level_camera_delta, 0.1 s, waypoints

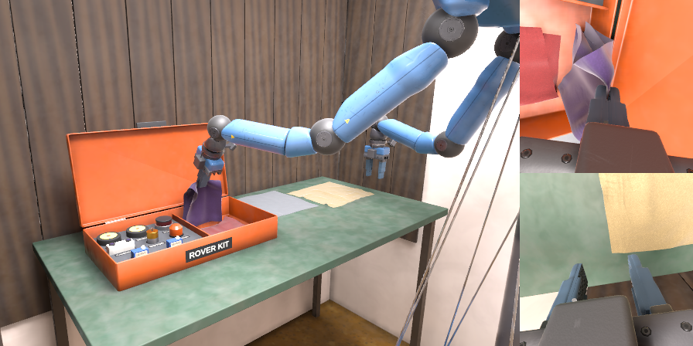R 500 394 1590, -1 100 0, -64 -1 77, 50. L -189 329 1205, -33 86 40, -55 -52 66, 3. Base. Camera 492, 0 24 97, 100 -1 0

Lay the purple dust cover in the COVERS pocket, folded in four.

R500500499500500500500 L528518466495500496502 B500500500
